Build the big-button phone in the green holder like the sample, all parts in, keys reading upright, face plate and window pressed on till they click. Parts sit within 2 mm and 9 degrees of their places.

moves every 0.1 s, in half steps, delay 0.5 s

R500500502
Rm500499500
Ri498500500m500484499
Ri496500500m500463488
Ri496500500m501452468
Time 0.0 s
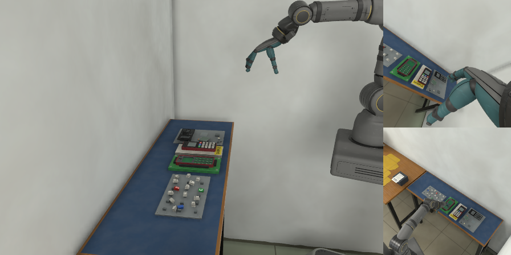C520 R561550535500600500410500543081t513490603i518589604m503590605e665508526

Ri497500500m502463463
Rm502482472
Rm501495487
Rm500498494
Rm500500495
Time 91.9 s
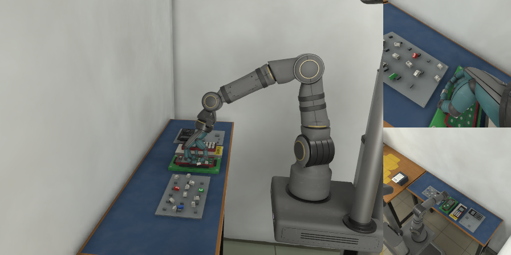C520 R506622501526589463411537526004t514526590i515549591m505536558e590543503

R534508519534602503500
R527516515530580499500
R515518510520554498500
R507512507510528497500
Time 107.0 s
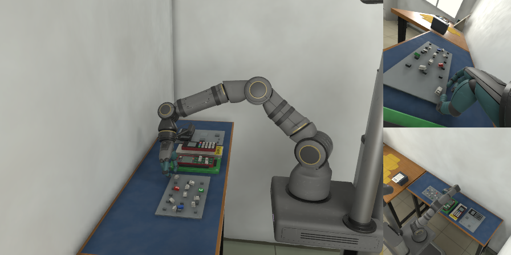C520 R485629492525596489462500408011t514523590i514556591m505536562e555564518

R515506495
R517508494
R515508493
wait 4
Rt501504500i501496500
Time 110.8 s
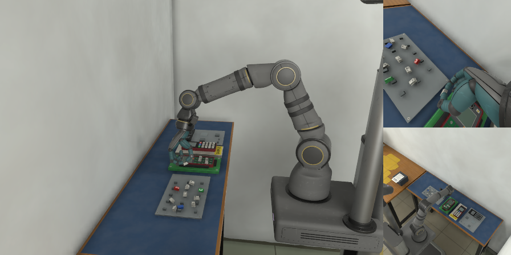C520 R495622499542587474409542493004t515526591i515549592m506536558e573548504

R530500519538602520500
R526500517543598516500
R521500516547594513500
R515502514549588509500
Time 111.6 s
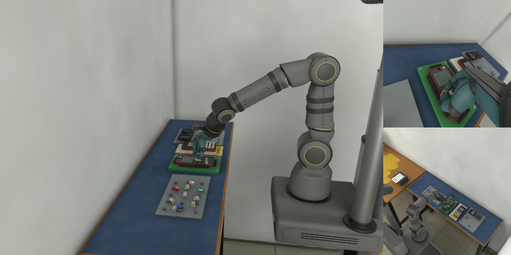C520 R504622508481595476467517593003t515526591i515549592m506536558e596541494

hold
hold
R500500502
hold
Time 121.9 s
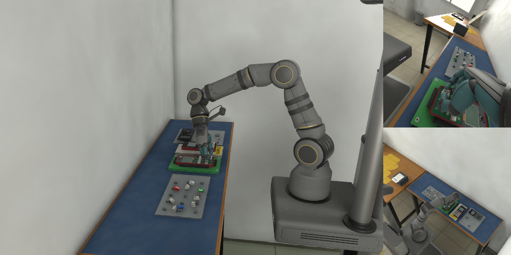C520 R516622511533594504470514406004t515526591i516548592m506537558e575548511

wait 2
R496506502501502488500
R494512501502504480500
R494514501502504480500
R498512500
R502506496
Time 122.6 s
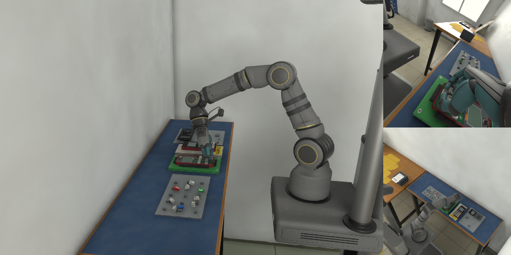C520 R517624513531595504482510402004t515526591i516548592m506537558e573550514

R505504494
hold
hold
hold
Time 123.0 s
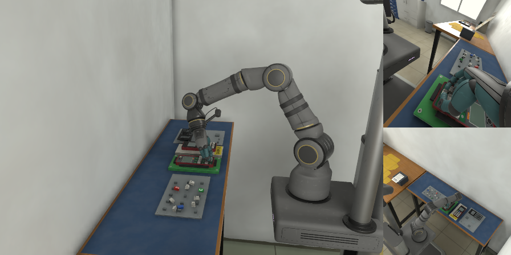C520 R517625513539592504482512402004t515526591i516548592m506537558e570552515

hold
hold
R500500498
hold
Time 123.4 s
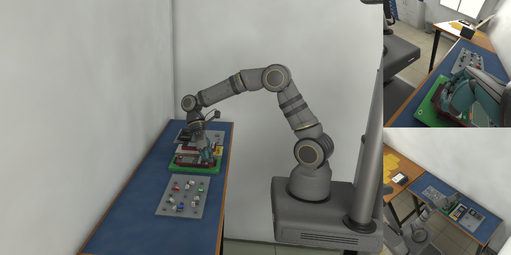C520 R518626513541591504482512402004t515526591i516548592m506537558e570552515

hold
Rt500502499i500499499
Rt500501500i500501500
Rt500499500i500502500
Rt500499500i500503501
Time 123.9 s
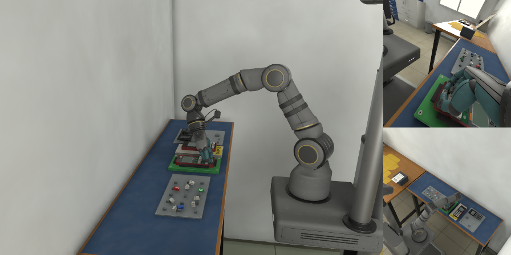C520 R518626513540591504482512402004t515526591i516548592m506537558e570552515

Rt500498499i500503500
Rt500497500i500503500
Rt500498500i499504500m500500501
Rt500501500m500500503
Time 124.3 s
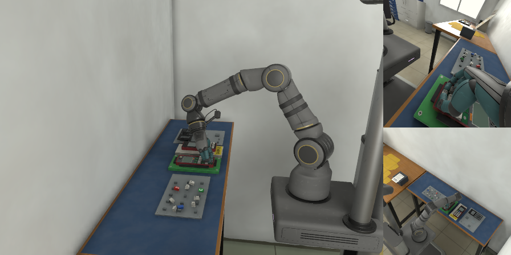C520 R518626513540591504482512402004t515525591i516548591m506537558e570552515

Rm500500504
hold
hold
R495486491498500502500t500499500i500502500
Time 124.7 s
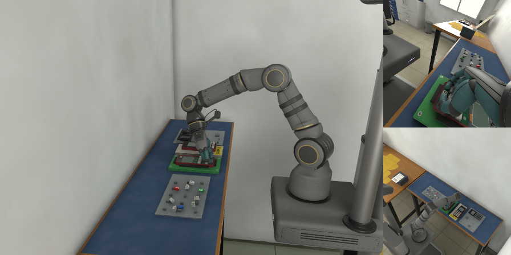C520 R518626512540591504482512402008t515523591i516551592m506537558e570552515

R488474479498502502500m500500501
R475468453495504506500
R461474432495506508500
R445482406493506509500
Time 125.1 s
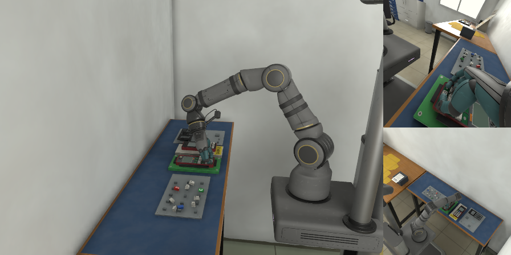C520 R518626512540591504482512402009t514524591i515554592m506537561e570552515

R435490389493506511500
R429498380493508511500
R429506380493508513500
R436516391493508511500
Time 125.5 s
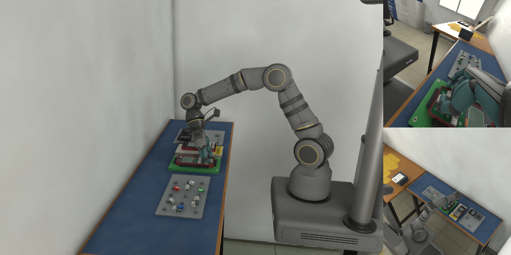C520 R516623509539592503481511403010t514523591i515556592m506537562e570552514

R447524406493508511500
R461528432495506510500
R474530455495506508500
R486522477
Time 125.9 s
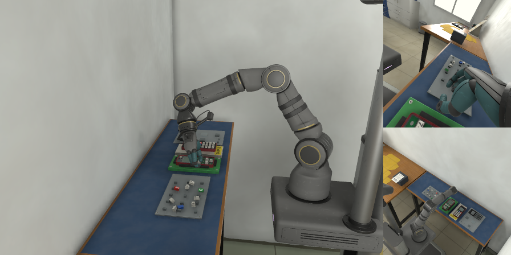C520 R507621495535594499477507403011t514523591i515556592m506537562e567553511

hold
hold
hold
hold
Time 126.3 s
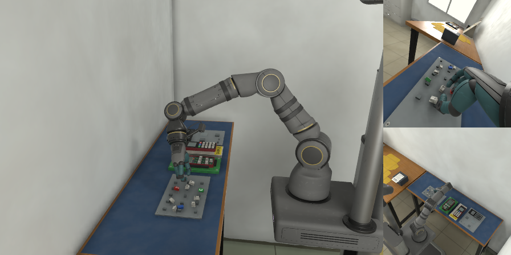C520 R496625475528596493473502404011t514523591i515556592m506537562e561556508

hold
hold
hold
R500498504
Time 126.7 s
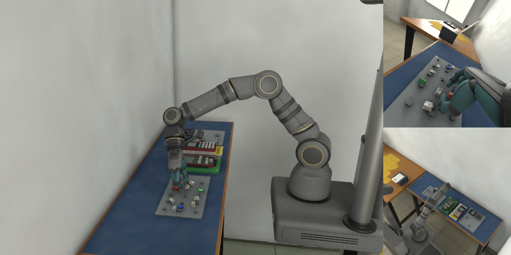C520 R494627472527596492471500404011t514523591i515556592m506537562e560557508

hold
hold
hold
R500500500
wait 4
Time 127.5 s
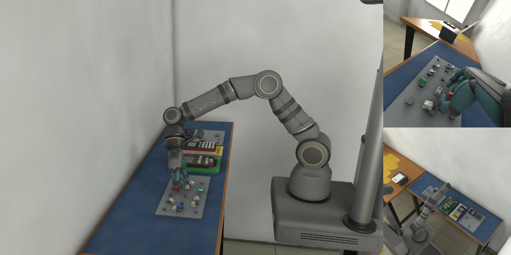C520 R494627472526596492471500404011t514523591i515556592m506537562e560557508

R506502499
R512506497500498500500
R517508496
R515508495
R510504497
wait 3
Rt500503500i500497500
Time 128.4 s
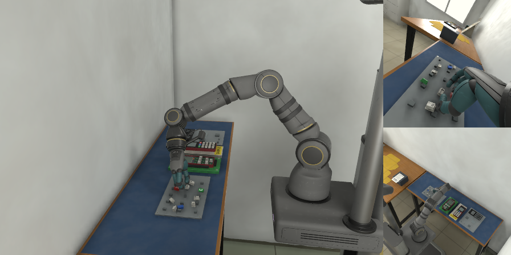C520 R496628472526596492472500404011t514523591i515556592m506537562e561556508

Rt500505500i500495500
Ri500495500
Ri500495500
Ri501495500
Rt500501500i501495500
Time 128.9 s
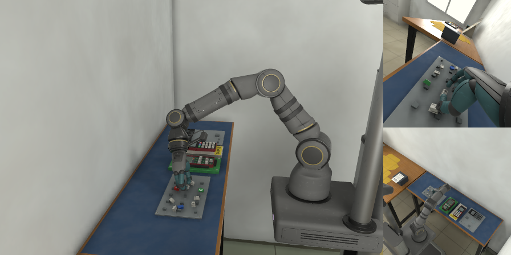C520 R497629471527596492472500404011t514523591i515556592m506537562e561555508

Rt500498499i500498499
Rt500500498m500500498
Rt501503498i501497498m500500497
hold
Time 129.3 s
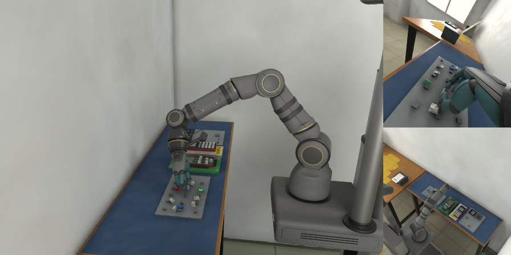C520 R497629471527596492472500404003t514528591i515551592m506537562e561555508

Rm500500497
Ri500497499
hold
Rt500503499
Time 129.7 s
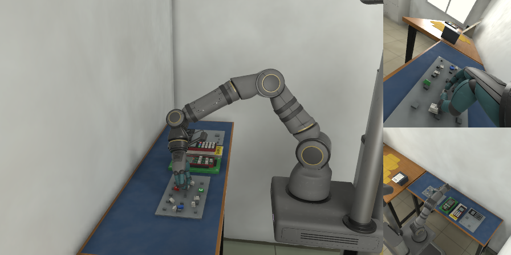C520 R497629471527596492472500404004t514526590i515549592m506537562e561555508

R500498504
R505484513
R509468529502498500500
R521456556504496498500
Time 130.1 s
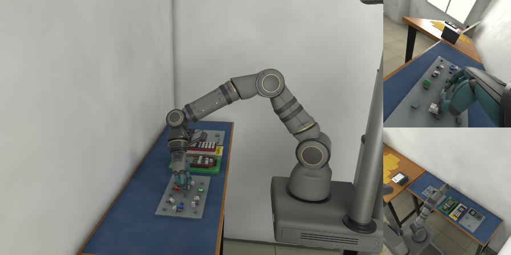C520 R497629471527596492472500404004t515526590i516549592m506537558e561555508

R530456587506494497500
R538470618506494497500
R545484637506492497500
R545496637507492495500
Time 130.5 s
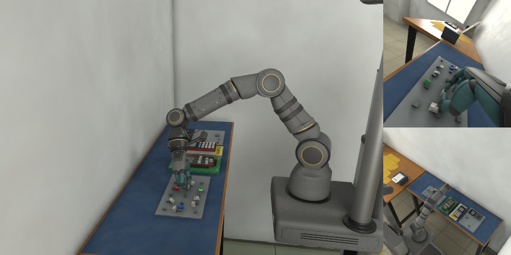C520 R497628472527596492472500404004t515526590i515549592m506537558e562555508

R542504625507494495500
R531512594506494497500
R522520566
R513516535504496498500
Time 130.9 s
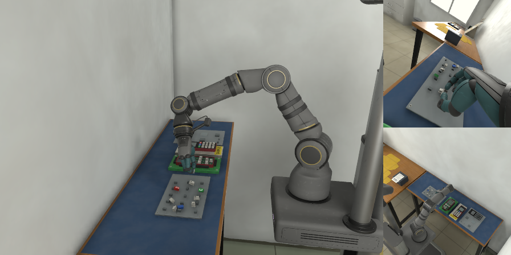C520 R502621487527596496475503403004t515526590i515548592m506537558e566552509

hold
hold
R500500500
hold
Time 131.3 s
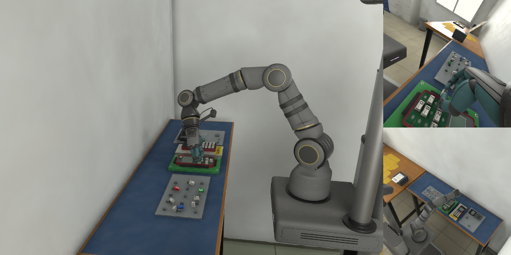C520 R509622507529596500478507403004t515526590i515548592m506537558e570552514

hold
hold
R498500500
hold
hold
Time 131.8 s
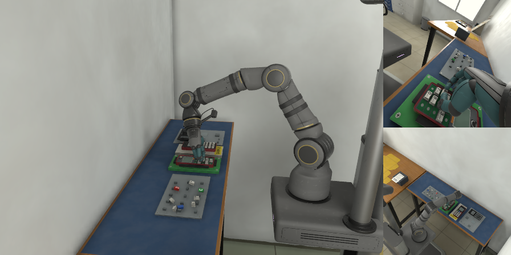C520 R510624510530595502479509403004t515526590i515549592m506537558e569552515

R500500500
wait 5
R502506500499498512500
R502510500500496522500
R504512500500496522500
R502510500
R502508498
R503504494
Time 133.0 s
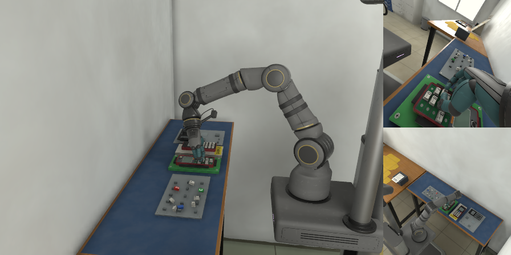C520 R510624510530595502479509403004t515526590i515549592m506537558e569552515

hold
hold
hold
Rt501502500
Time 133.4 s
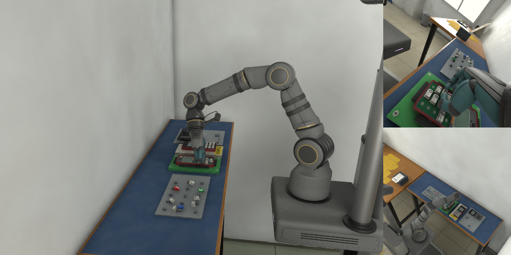C520 R510626510520598502480506402004t515526590i515548592m506537558e572551514

Rt500501500i500499500
Rt500500499i500501500
Rt500499499i500502500
Rt500498500i500503500
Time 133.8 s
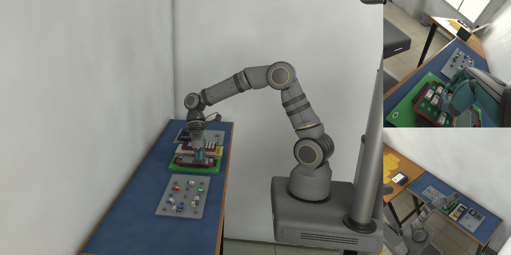C520 R510626509519598502480506402004t514526591i515548592m506537558e573550514

Rt500497500i500504500
Ri499505500
Rt500500499i499505500m500500502
Rt500502500i499503500m500500503
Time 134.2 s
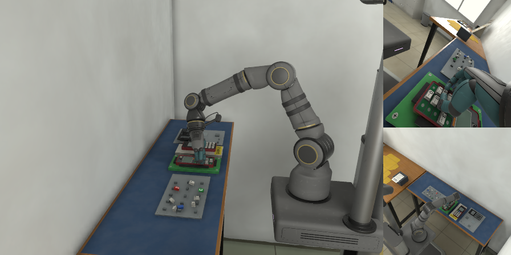C520 R510626509520598502480506402004t514525591i515547592m506537558e573550514

Rt500502500m500500504
hold
hold
R501488510496498496500t500499500i500501500
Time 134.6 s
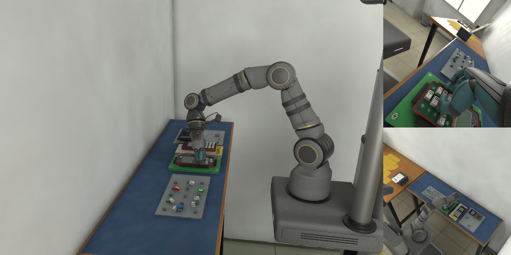C520 R510626509520598502480506402009t514522591i515552592m506537558e573550514

R502480520493496493500
R501486532489494489500
R500498536487492487500
R499506528489494489500
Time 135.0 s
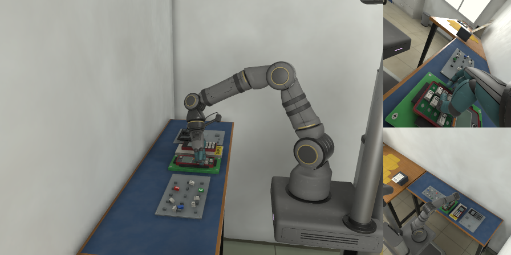C520 R510626509520598502480506402009t514524590i514555592m506537562e573550514

hold
hold
hold
hold
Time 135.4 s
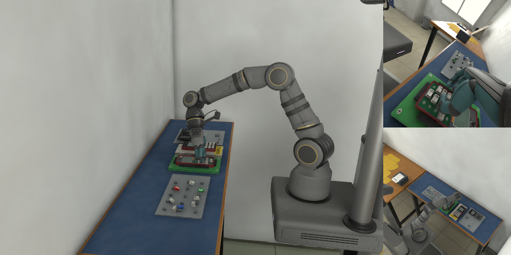C520 R511624511522597500482504402010t514523590i514556592m506537562e571551515

hold
R500500500
hold
hold
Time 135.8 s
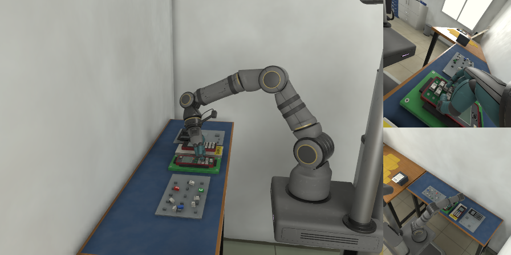C520 R511625515527596496485500401010t514523590i514556592m506537562e568555519

R506504499
R514506499
R518508498
R516506500
R510504499
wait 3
Rt500505500i500495500
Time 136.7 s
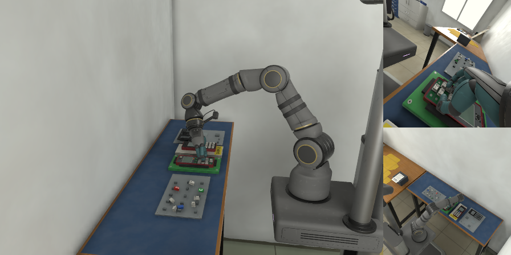C520 R513626514527596496485500401010t514523590i514556592m506537562e569554518

hold
hold
Ri500495500
hold
Rt500497500i500499500
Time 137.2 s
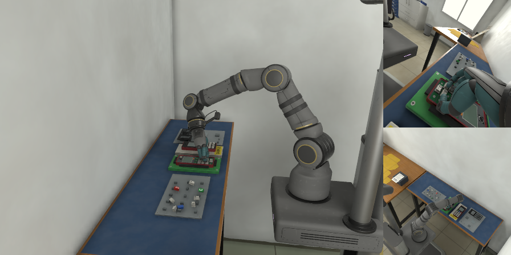C520 R514626514527596496485500401010t514523590i515555591m506537562e570553518

Rt500500499i500499499m500500499
Rm500500497
Rt501502499i501498499
Rm500500497
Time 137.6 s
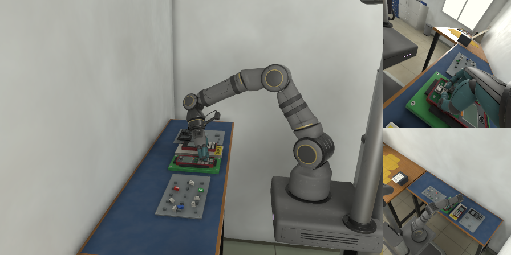C520 R514626514527596496485500401004t514528591i515551591m506537562e570553518

Ri500498500
Rt500502500
Ri500499500m500500499
Ri500499500
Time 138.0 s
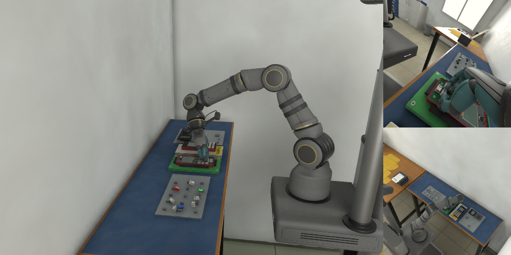C520 R514626514527596496485500401004t514527590i515549591m506537561e570553518

hold
Rt500501499i500498500
Rt500502500
hold
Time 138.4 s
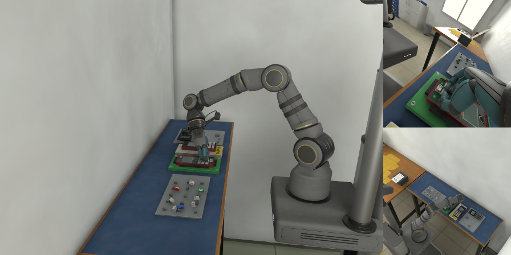C520 R514626514527596496485500401002t515528590i516547591m506537558e570553518

Rt500502500i500499500
Ri500499500
hold
R500500500t500499500i500503501m499500501
Rt500496500i499508501m499500502
Rt500494501i499510501
